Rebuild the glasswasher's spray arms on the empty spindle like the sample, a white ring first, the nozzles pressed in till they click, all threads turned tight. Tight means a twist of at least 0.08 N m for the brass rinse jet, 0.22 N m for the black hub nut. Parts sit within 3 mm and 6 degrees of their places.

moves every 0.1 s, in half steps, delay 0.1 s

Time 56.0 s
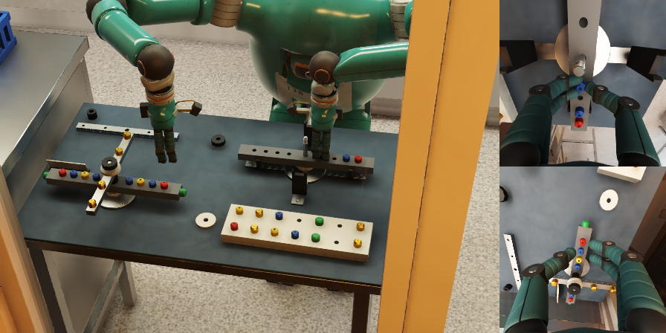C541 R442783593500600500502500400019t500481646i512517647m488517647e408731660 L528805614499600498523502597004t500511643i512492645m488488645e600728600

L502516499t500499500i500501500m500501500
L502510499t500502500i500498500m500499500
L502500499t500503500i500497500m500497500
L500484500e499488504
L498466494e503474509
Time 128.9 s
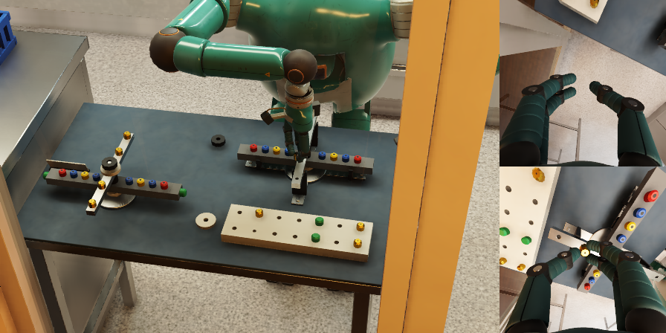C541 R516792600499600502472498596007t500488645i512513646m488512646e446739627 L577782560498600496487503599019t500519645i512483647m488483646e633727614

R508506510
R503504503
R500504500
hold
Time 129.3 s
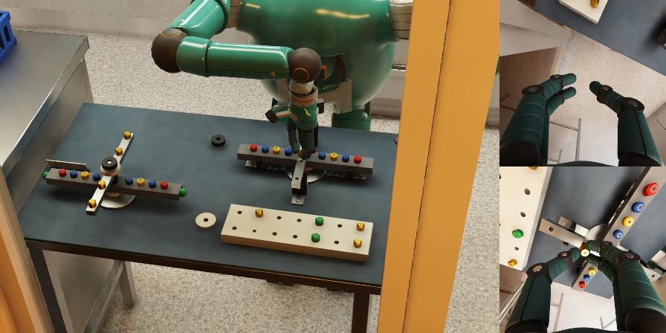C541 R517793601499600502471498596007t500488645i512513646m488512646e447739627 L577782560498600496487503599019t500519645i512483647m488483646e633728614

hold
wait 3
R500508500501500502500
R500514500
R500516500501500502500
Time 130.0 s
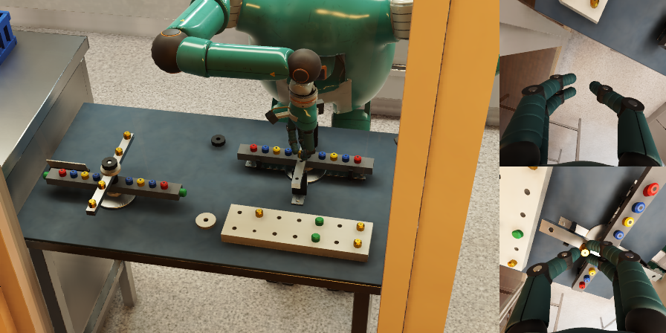C541 R517794601499600503471497596007t500488645i512513646m488512646e447740626 L577782560498600496487503599019t500519645i512483647m488483646e633728614

R500514500501506502500
R499508498500542500500
R497504499500582500500
R498502501500600500500e492490503
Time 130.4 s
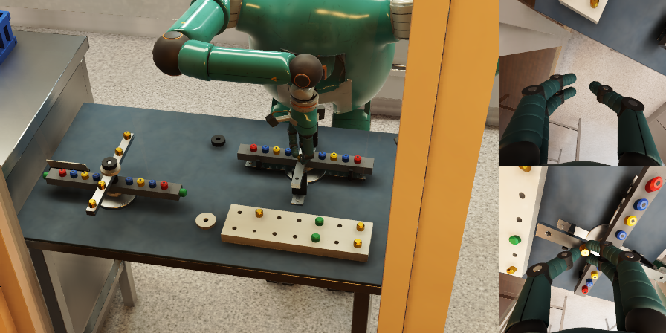C541 R516796601499600503491497600007t500488645i512513646m488512646e447740626 L577782560498600496487503599019t500519645i512483647m488483646e633728614

R498502501500604500500
R498502501499606498500e489488506 Le498498501
R496502501501606497500
R498502501502604499500e494484506
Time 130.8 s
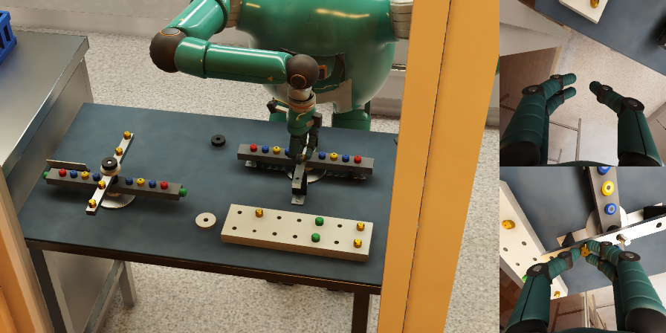C541 R516796601502600503563497578007t500488645i512513646m488512646e445738628 L577783560498600496487503599019t500519645i512483647m488483646e632727615

R498502501500604500500
R499502503500604500500
R499502503500604500500
R501502502500604500500e499484504
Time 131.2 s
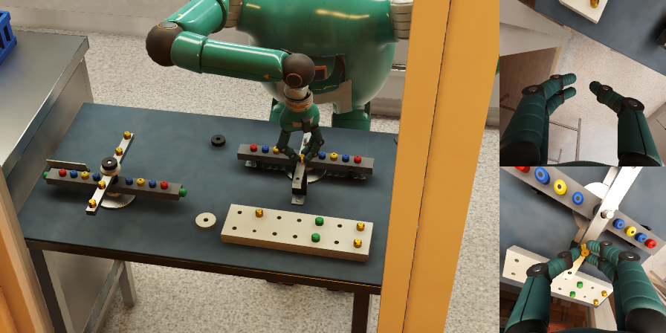C541 R515796601503600501599496513007t500488645i512513646m488512646e444735629 L577782560498600496487503599019t500519645i512483647m488483646e633727615

R501502502500604500500
R501502502499604498500e502478506
R501502502499604498500
R501502502500606500500
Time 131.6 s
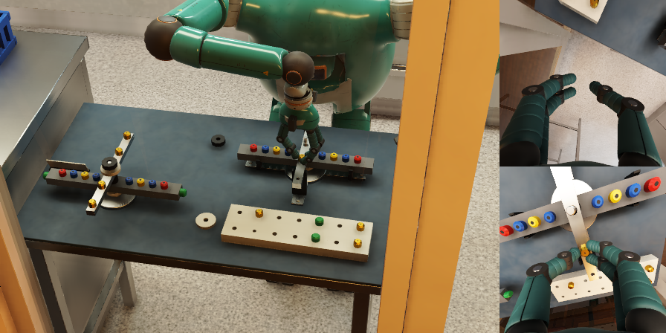C541 R516796602503600498580496440007t500488645i512513646m488511646e444731630 L577782560498600496487503599019t500519645i512483647m488483646e633727615

R502502499500604500500e510480503
R502502499500606500500
R502502499500606500500
R502502499500604500500e511482502
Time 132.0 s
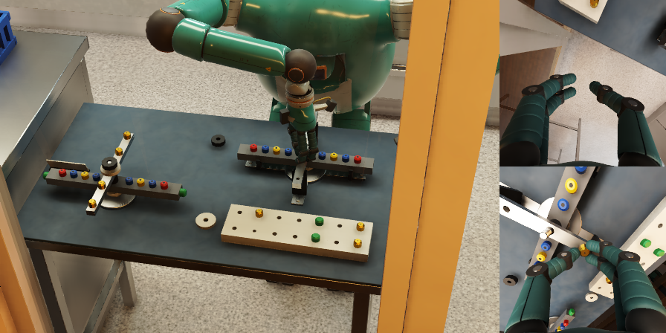C541 R516796602501600497516496401007t500488645i512513646m488511646e446727630 L577782561498600496487503599019t500519645i512483647m488483646e633727615

R501502497499604498500
R501502497500606500500e514478504
R501502497500606500500
R501502497500606500500e518476504
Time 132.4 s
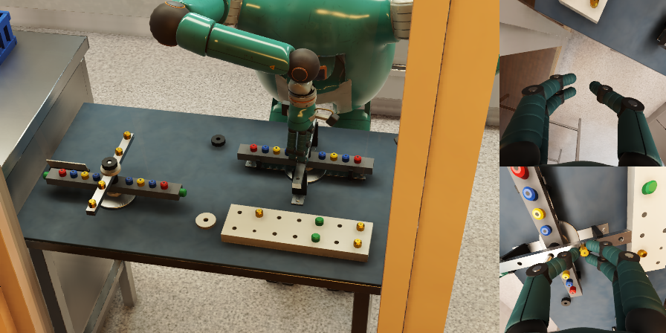C541 R516796602499600497443496418007t500488645i512513646m488511646e449723631 L577782560498600496487503599019t500519645i512483647m488483646e633727615

R501502497500604500500t500507498i500494498m500495498
R501502496500604500500t500502499i500498499m500498499
R501502496500598500500t500499500i500501500m500501500
R499502498500562500500t500498500i500502500m500502500
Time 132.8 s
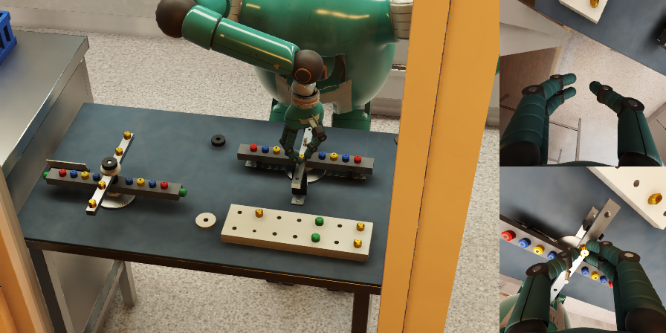C541 R517796602497600498402496480008t500487645i512513646m488512646e452719632 L577782560498600496487503599019t500519645i512483647m488483646e633727615

R499502498500516500500t500498500i500503500m500503500e505492502
R500502500500458500500m500502500
R499500503500412500500i500501500
R497500503500392500500e482522496
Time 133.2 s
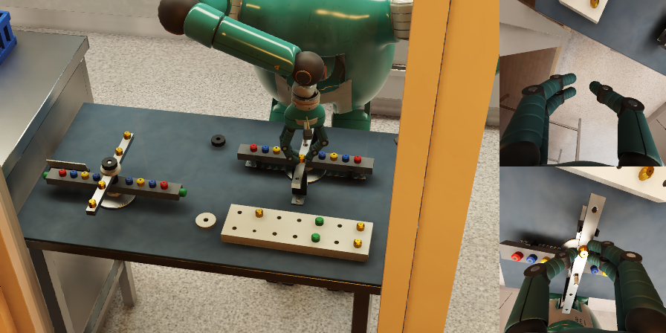C541 R517797602497600498403496477013t500484645i512515646m488514646e451720631 L577782560498600496487503599019t500519645i512483647m488483646e633727615

R498500501500390500500m500501500
R498500501500388500500e484518497
R498498501502388499500
R498498501502390499500
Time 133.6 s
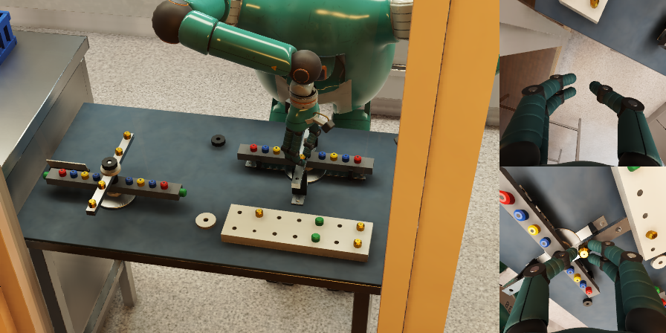C541 R516796602499600497450497413014t500484645i512516646m488515646e448724631 L577782560498600496486503599019t500519645i512483647m488483646e633727615

R498502501500394500500e489518498
R497500499500420500500t500499500
R497500499501446502500m500501500
R497500499501460502500
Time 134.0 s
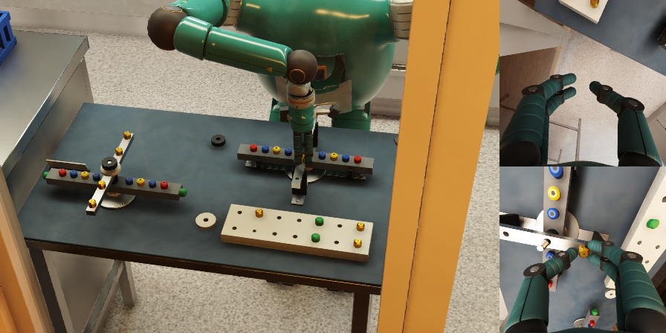C541 R516796602501600498515497401015t500484645i512516646m488515646e446728630 L577782560498600496487503599019t500519645i512483647m488483646e633727615

R500500500500464500500i500501501
R500500500500464500500
R500500500500460500500t500499500
R499500498500434500500e497508499
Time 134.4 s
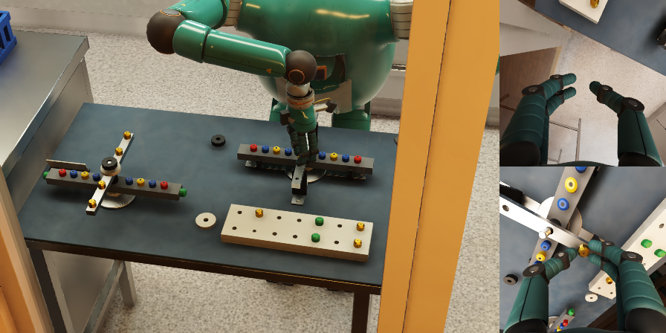C541 R516796602501600498542498409016t500483645i512517647m488516647e445730630 L577782560498600496487503599019t500519645i512483647m488483646e633727615

R499500498500406500500
R499500498501392502500
R499500498501390502500e499514496
R499500498501390502500
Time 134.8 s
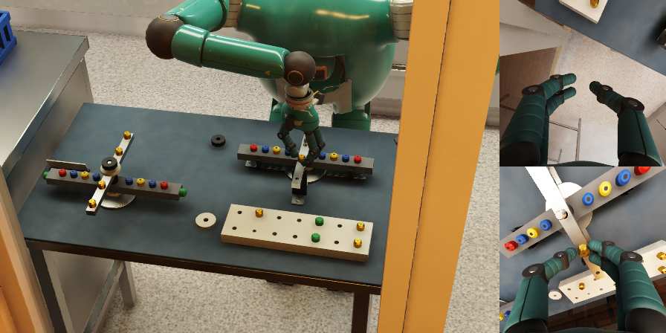C541 R516796602502600499590498456017t500482645i512517647m488516647e445733629 L577782560498600496487503599019t500519645i512483647m488483646e633727615

R499500498501390502500
R501500497500388500500e502514495
R501500497498390501500
R502500499498388501500
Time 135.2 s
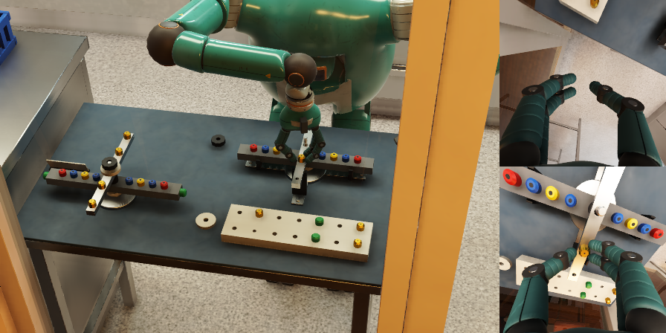C541 R516796601501600501594498535017t500482645i512517647m488516647e445736628 L577782560498600496486503599019t500519645i512483647m488483646e633727615

R502502499501388502500
R502500499500390500500e507508495
R502500499498390501500
R502498499498388501500
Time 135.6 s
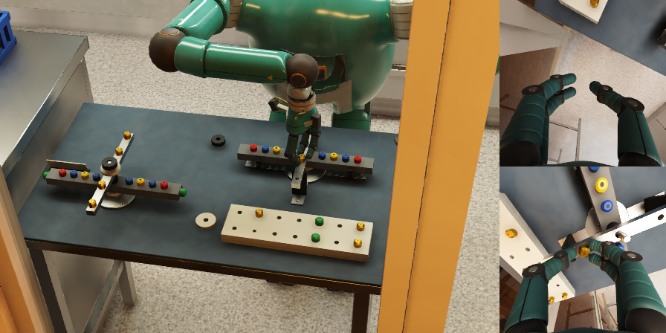C541 R516796601500600501539499592017t500482645i512517647m488516647e445739627 L577782560498600496487503599019t500519645i512483647m488483646e633727615

R502500499500388500500
R502500499500388500500e503510497
R503500501498390501500t500504500i500495500m500496500
R501500502498390501500m500495500
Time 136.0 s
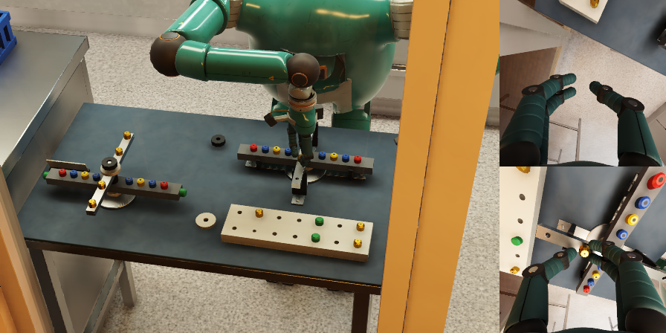C541 R516796601500600500459500591017t500482645i512517647m488516647e446741626 L577782560498600496487503599019t500519645i512483647m488483646e633727615

R501500502500396500500t500504500i500494500m500495500e496504501
R500500500500434500500t500505500i500494500m500499500 Le502504499
R500500500500474500500t500502499i500498499m500499499
Rt500505498i500496498m500494498
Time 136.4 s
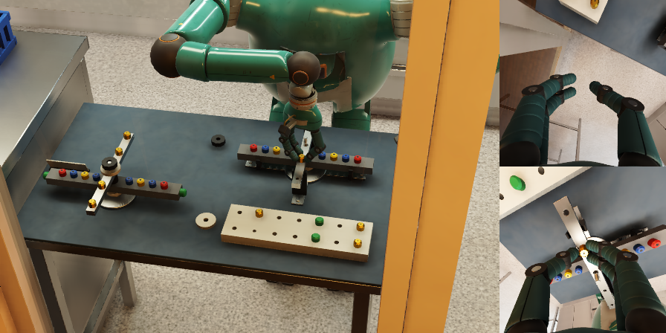C541 R517796601500600500415500553009t500486646i512511647m488513647e446743626 L577783561498600496487503599019t500519645i512483647m488483646e633728614

Rt500509496i500494497m500491497
Rt500507497i500496498m500493498
R500498500500508500500t500508496i500495498m500493497
R499500498500546500500t500513494i500492496m500489495
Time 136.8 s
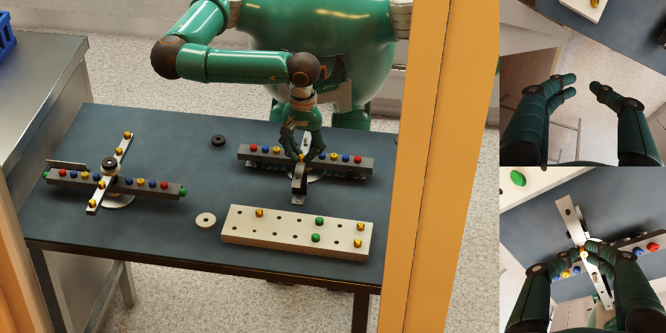C541 R516796601500600500415500552008t500486645i512510646m488512647e446743626 L577782560498600496487503599019t500519645i512483647m488483646e633727614

R499500498499586498500t500514493i500491496m500488495e497486503
R499498498499606498500t500515494i500490496m500487495
R497498499500612500500
R497500499500612500500t500514494
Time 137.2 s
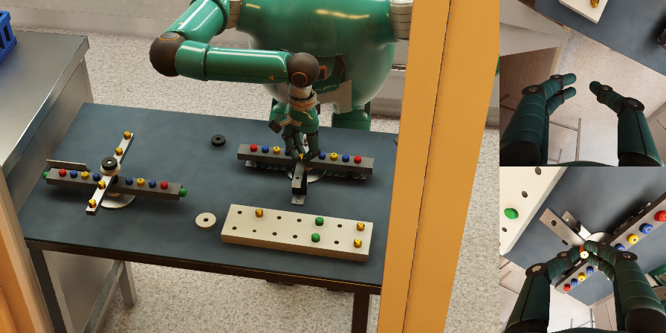C541 R516796601500600500461500592006t500487645i512510646m488512646e446741627 L577782560498600496487503599019t500519645i512483647m488483646e633728614

R498500501500612500500t500515493i500490496m500486494e498488501
R498498501500610500500t500517492i500488495m500484493
R498498501500610500500t500514493i500490496m500487494e499482504
R498500501500610500500t500514493m500486494
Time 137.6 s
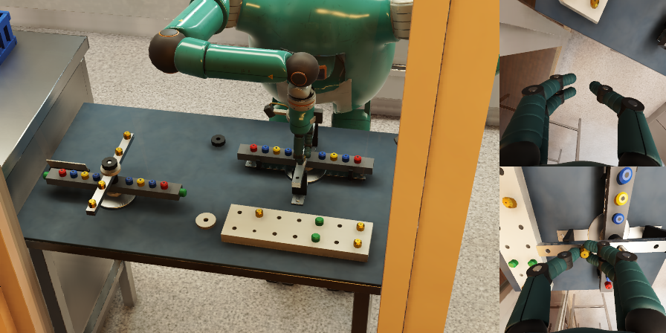C541 R516796601500600500541500591006t500488645i512510646m488512646e445738627 L577782560498600496487503599019t500519645i512483647m488483646e633727614

R500500500500610500500
R500500500500612500500e501482504
R498500501500612500500
R498498501499610498500t500516492i500488495m500484493
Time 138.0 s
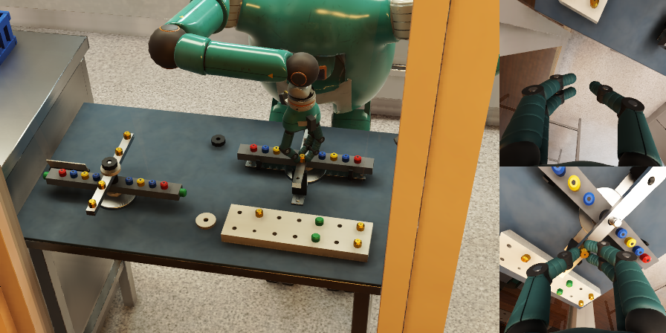C541 R516796601500600500594500533006t500488645i512510646m488512646e446735628 L577782560498600496487503599019t500519645i512483647m488483646e633727614

R500498500499610498500t500518490i500486494m500482492e498486505
R500498500500612500500t500519490m500481492
R500498500500612500500
R502498499500612500500e504478505
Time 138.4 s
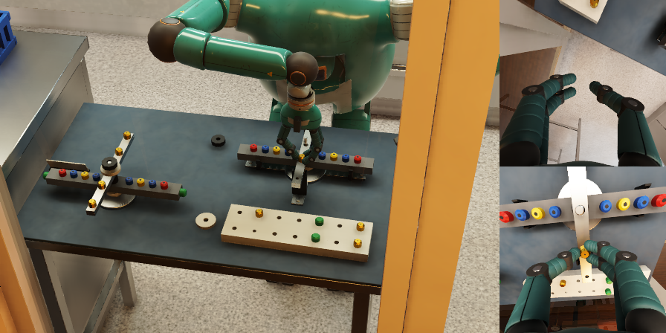C541 R516796602500600500593500464005t500488644i512510646m488512646e446733629 L577782560498600496487503599019t500519645i512483647m488483646e633728614

R501500497500612500500
R501498497500612500500
R501498497499610498500e504482505
R501498497499610498500
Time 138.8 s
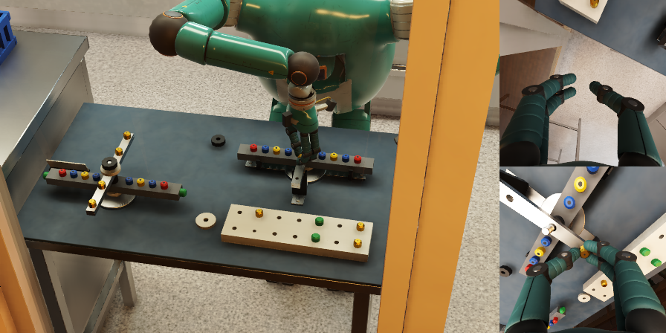C541 R516796602500600500528500404005t500488645i512509646m488512646e447728630 L577782560498600496487503599019t500519645i512483647m488483646e633728614

R501498497500612500500
R501498497500612500500e508476506
R501500497500610500500
R501498497500610500500
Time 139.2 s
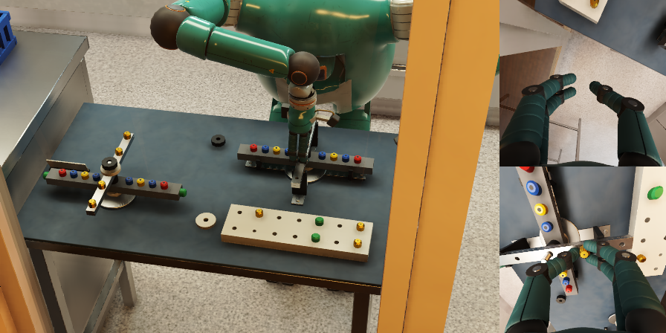C541 R516796602500600500449500414005t500488645i512509646m488511646e448724631 L577782560498600496487503599019t500519645i512483647m488483646e633727614

R501500497500612500500t500515493i500490496m500487494e509476507
R501498497499612498500t500505498i500497499m500495498
R501498497499604498500t500499500i500501500m500501500
R499500498500564500500t500498500i500502500m500502500
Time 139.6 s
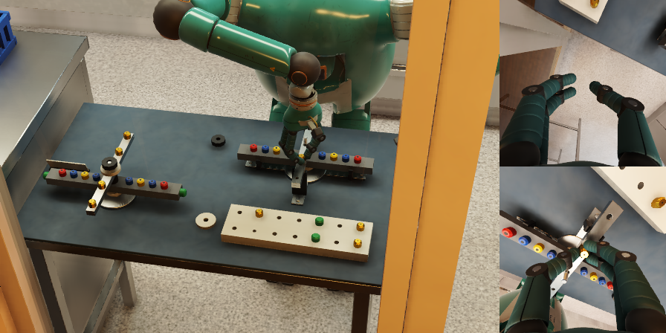C541 R517796601500600500403500477007t500487645i512510646m488512647e450720632 L577782560498600496487503599019t500519645i512483647m488483646e633728614

R500500500500518500500t500497500i500503500m500503500
R501500502500460500500e497504499
R499500503500414500500
R499500503501392502500t500501500
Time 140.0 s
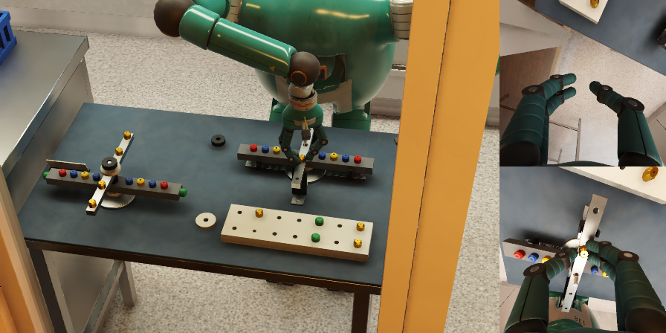C541 R517796601500600499401500484013t500484645i512513646m488515647e450720632 L577782560498600496487503599019t500519645i512483647m488483646e633727614

R499500503501390502500e494520494
R501500502500388500500
R498500501500388500500
R496502501500388500500e492518496
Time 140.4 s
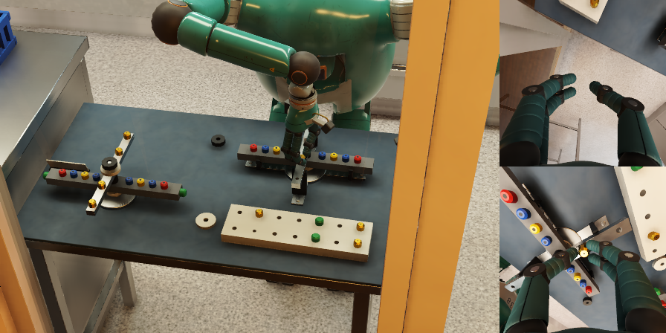C541 R517796602500600500452500412013t500485645i512513647m488516647e447726630 L577782560498600496487503599019t500519645i512483647m488483646e633728614

R497500499500388500500
R499500498500390500500
R497500499501390502500t500500499e496518495
R497500499500390500500
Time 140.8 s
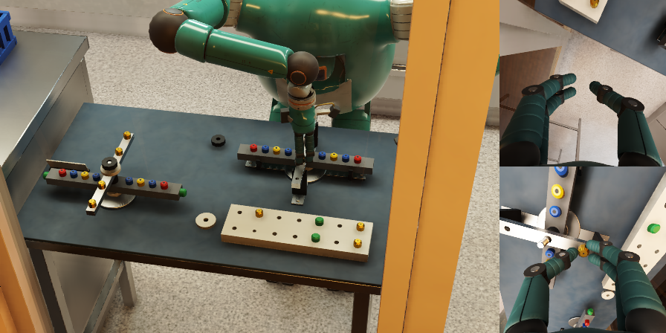C541 R516796602500600500531500405013t500484645i512513647m488516647e446730629 L577782560498600496487503599019t500519645i512483647m488483646e633728614

R499500498500390500500e499512496
R499500498500388500500
R500500500498388501500
R499502498498390501500
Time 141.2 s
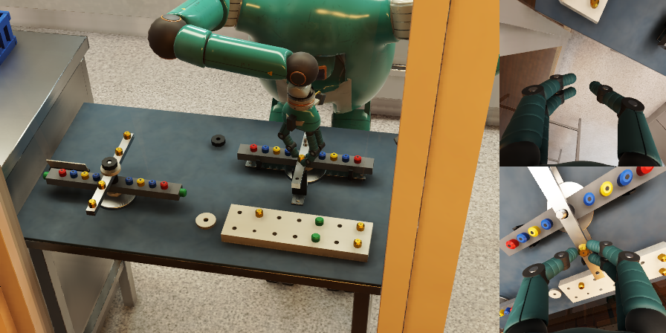C541 R516796601500600500591500458013t500484644i512514647m488516647e445733628 L577782560498600496487503599019t500519645i512483647m488483646e633727614

R499500498501390502500e499510498
R499500498501390502500
R499500498500388500500i500499499
R501498497500388500500e501514496
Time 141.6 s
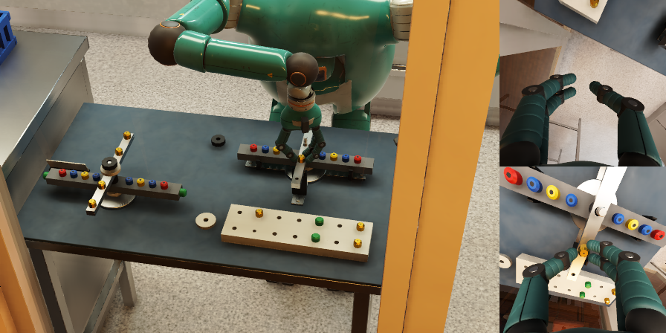C541 R516796601500600500593500537013t500484644i512514647m488516647e445737628 L577782560498600496487503599019t500519645i512483647m488483646e633728614

R502500499500388500500
R502500499500388500500
R500504500501390502500e501514496
R502500499498390501500
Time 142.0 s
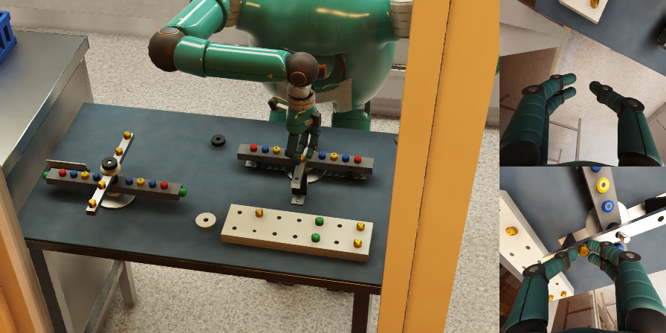C541 R516796601500600500537500593013t500484644i512514646m488516647e445740627 L577783560498600496487503599019t500519645i512483647m488483646e633727614

R504500499498388501500e501504497
R502500499500388500500
R502500499501388502500t500502501i500501500m500496500
R503498501500388500500m500495500
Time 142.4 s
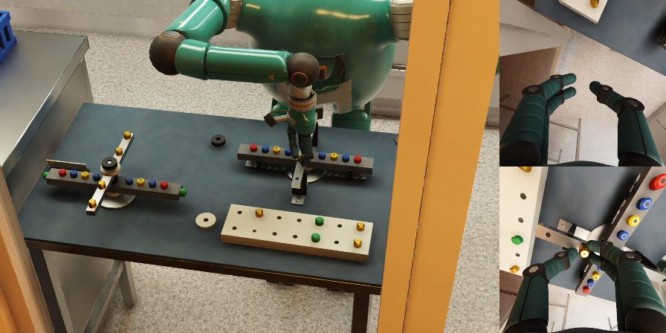C541 R516796601500600500458500591013t500484644i512514646m488516647e446742626 L577782560498600496487503599019t500519645i512483647m488483646e633728614

R501500502500396500500t500503501i500502501m500495500e498504501
R498500501500434500500t500504501m500501500 Le500498500
R500500500500474500500t500504498i500497499m500497498
Rt500511494i500490496m500489495
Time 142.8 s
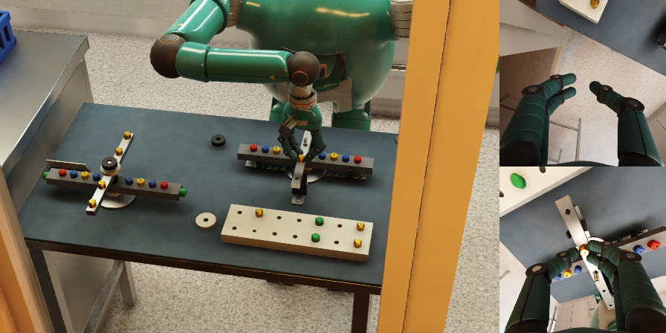C541 R517796601500600500414500551011t500487646i512515647m488513647e446743626 L577783561498600496487503599019t500519645i512483647m488483646e633728614

Rt500519490i500485494m500483493
Rt500517491
Rt500519490i500486494m500483493
R499500498500508500500t500513494i500491497m500489496
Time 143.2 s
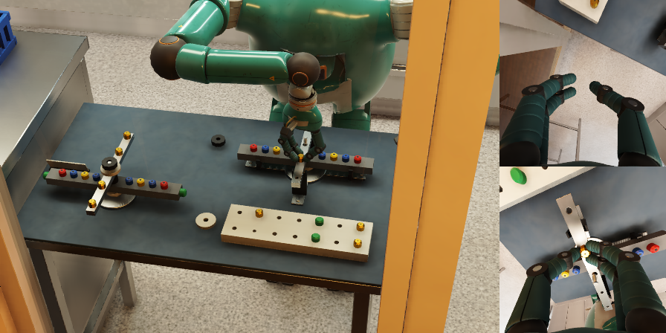C541 R517796601500600500414500550006t500488644i512512645m488511646e446743626 L577782560498600496487503599019t500519645i512483647m488483646e633728614

R499500498500546500500m500488495
R499500498500586500500t500515492i500489495m500486494e497486503
R499498498500606500500t500514493i500490496m500487495
R497498499500612500500t500513494m500488495
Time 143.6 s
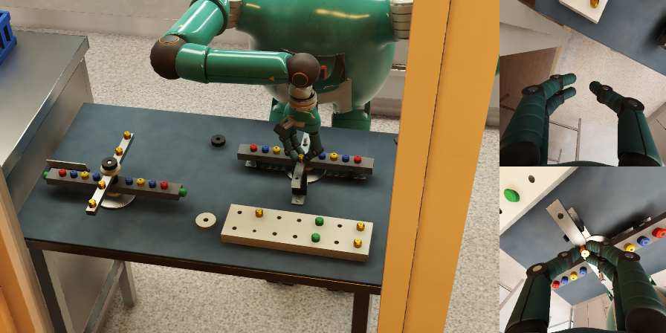C541 R516797601500600500442500581006t500488644i512513646m488511646e446741627 L577782560498600496487503599019t500519645i512483647m488483646e633728614

R497500499500612500500t500512494i500491496m500489495
R498500501500612500500e498488501
R498500501500610500500t500515493i500490496m500488495
R498498501500612500500t500513494i500492497m500490496e499482504
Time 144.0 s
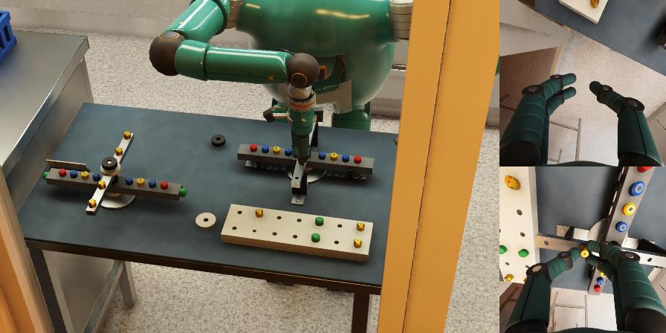C541 R516796601500600500520500598006t500488644i512512645m488511646e445739627 L577782560498600496487503599019t500519645i512483647m488483646e633727614

R498500501500610500500t500515493i500490497m500488495
R499500503500610500500t500513494i500492497m500490496
R499500503500612500500e501482504
R501500502500612500500t500515493i500490496m500488495
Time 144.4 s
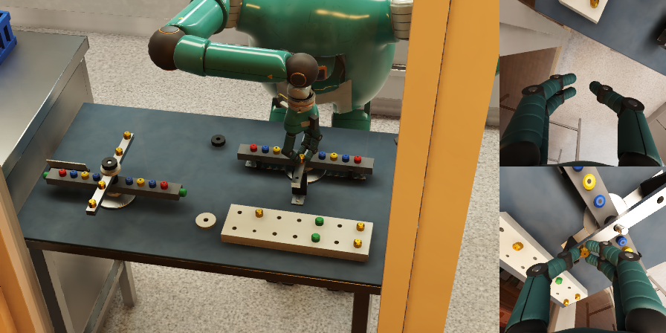C541 R516797601500600500585500553006t500488644i512512646m488511646e445736628 L577782560498600496487503599019t500519645i512483647m488483646e633728614

R501498502500610500500t500517491i500489495m500486494
R501498502500610500500t500516492i500490496m500487495
R500498500500612500500t500513494i500492497m500490496e503484503
R501500502500612500500
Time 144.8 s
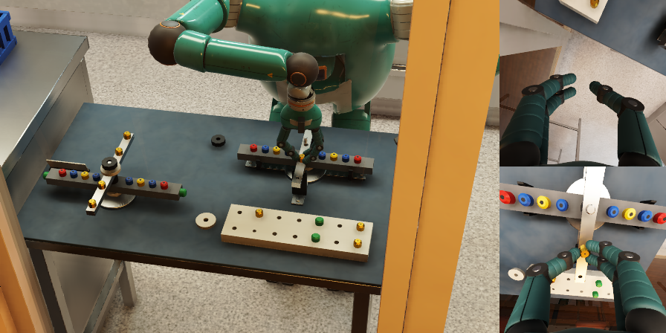C541 R516796602500600500597500475006t500488644i512512646m488511646e446734628 L577782560498600496487503599019t500519645i512483647m488483646e633728614

R501500502500612500500i500491496m500489495e502478506
R502500499499612498500t500516492i500489495m500487494
R502498499500610500500t500518491i500487495m500485494
R502498499500612500500t500519490i500487494m500485493e506482504
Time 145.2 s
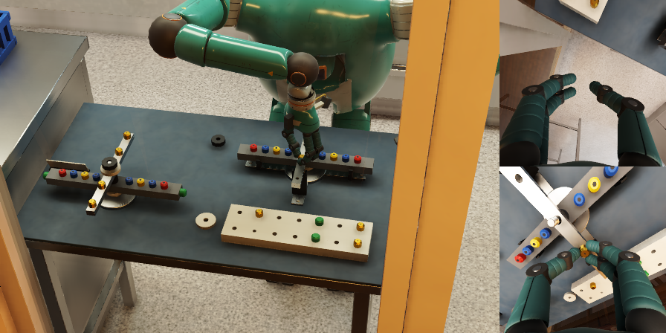C541 R516797602500600500557500418006t500488644i512512646m488511646e446730629 L577782560498600496487503599019t500519645i512483647m488483646e633728614

R501498497500612500500
R501498497500612500500
R501498497500610500500e506476506
R501498497498610501500
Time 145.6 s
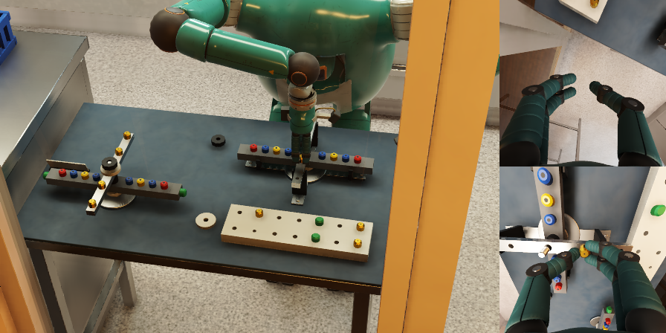C541 R516797602500600500468500405006t500488644i512512645m488510646e448726630 L577782560498600496487503599019t500519645i512483647m488483646e633728614

R501498497498610501500
R501498496499612498500t500515493i500491497m500489496e507476508
R501498496499612498500t500505498i500497499m500496499
R501498496500604500500t500499500i500501500m500501500
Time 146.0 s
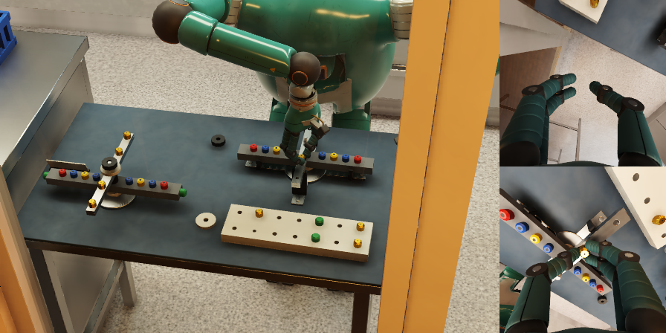C541 R517797602500600500409500458006t500488644i512512645m488511646e450721632 L577782560498600496487503599019t500519645i512483647m488483646e633728614

R499500496500566500500t500498500i500502500m500502500
R499500498500518500500t500498500
R500500500500462500500m500501499
R500500500500418500500e492514496
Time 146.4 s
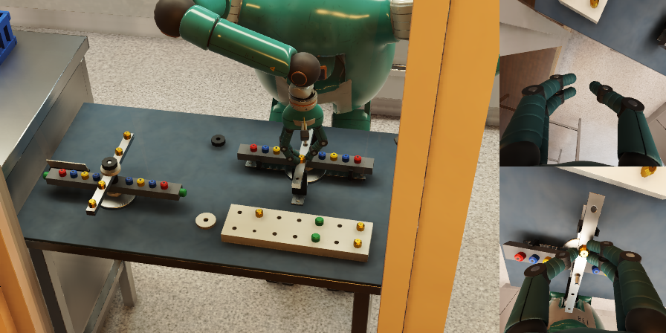C541 R517796601500600500400500491012t500484645i512514646m488513647e450720632 L577782560498600496487503599019t500519645i512483647m488483646e633728614

R499500503500398500500i500499499
R499500503500394500500
R499500503500394500500t500501499e492520494
R498500501500396500500
